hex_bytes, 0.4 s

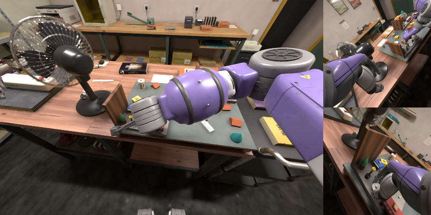R -82 384 249, -3 100 3, -31 -3 95, 19, tips 15 28 124, 24 62 126, 5 63 125, -10 43 56. L -431 182 189, 0 100 0, -49 0 -87, 29, tips 15 -24 124, 24 -68 125, 6 -70 125, -10 -40 66. Base. Head 0 49. Camera 465, 0 75 66, 100 0 0

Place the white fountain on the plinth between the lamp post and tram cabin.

80080386D800800800F478008008007FF7F27F3800800800800800800800800800800800800B19800800800800800800800800800800800800800800800800800
